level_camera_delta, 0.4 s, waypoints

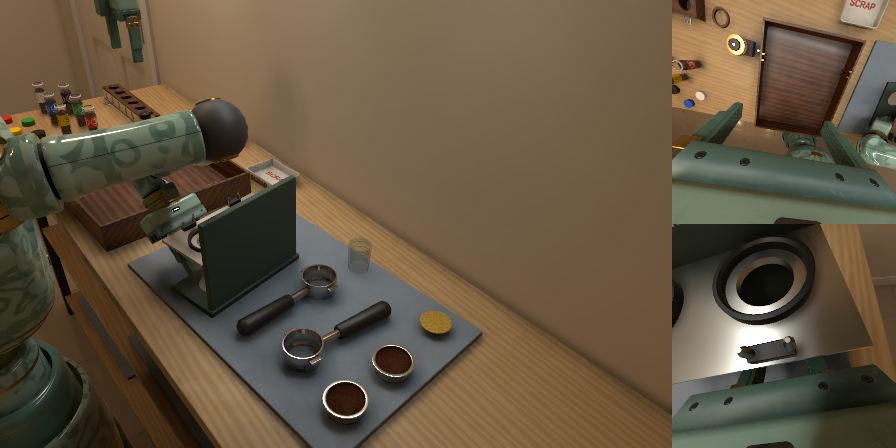R -235 640 796, 55 72 -43, -63 1 -78, 44. L -452 357 1183, -1 100 0, 65 1 -76, 110. Base. Camera 694, 2 56 83, 100 -4 0

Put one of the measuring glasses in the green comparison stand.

R499501500500500500513 L500500500 B500500500
